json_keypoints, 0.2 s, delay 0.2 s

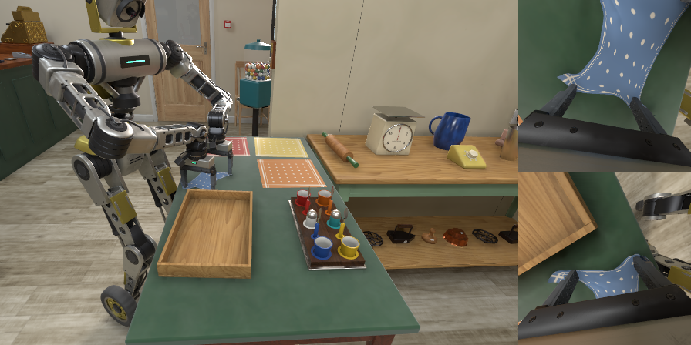R 336 2 13, 0 0 -100, -98 -20 0, 99. L 313 155 13, 0 0 -100, -98 -20 0, 96. Base. Camera 909 -699 543, -38 80 -46, 89 45 4
{"right": {"points": [336.4, 1.7, 133.1, 394.8, 13.9, 13.1, 278.0, -9.5, 13.0]}, "left": {"points": [313.0, 155.3, 133.1, 256.1, 143.6, 13.0, 370.2, 166.6, 13.1]}, "base": [0.0, 0.0, 0.000]}

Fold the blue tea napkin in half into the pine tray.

{"right": {"points": [335.0, 12.0, 127.1, 391.4, 23.5, 7.5, 280.4, 1.5, 6.7]}, "left": {"points": [314.7, 155.4, 127.0, 259.0, 144.5, 7.1, 370.6, 165.9, 7.0]}, "base": [0.0, -0.1, 0.000]}
